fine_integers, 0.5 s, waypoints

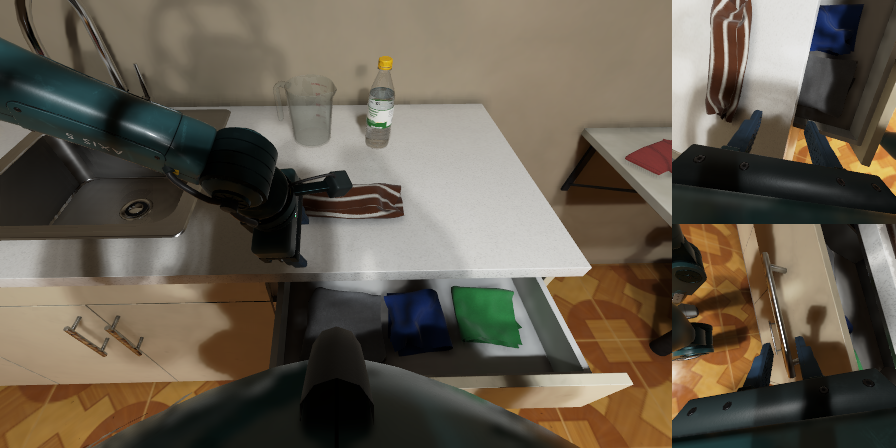R 188 -215 828, 59 47 -66, 74 0 67, 32. L 420 56 1020, 33 -17 -93, -94 1 -34, 60. Base. Head 0 48. Camera 108 0 1403, 67 0 -74, 0 -100 0
18838,-21473,82820,17293,20922,12084,3190,41965,5629,101975,-20558,21375,-5444,5972,0,0,0,17,8375

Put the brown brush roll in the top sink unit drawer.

20167,-28638,89402,19113,22342,11950,4075,43359,6428,101867,-20712,21501,-5055,6272,20,12,0,20,8358
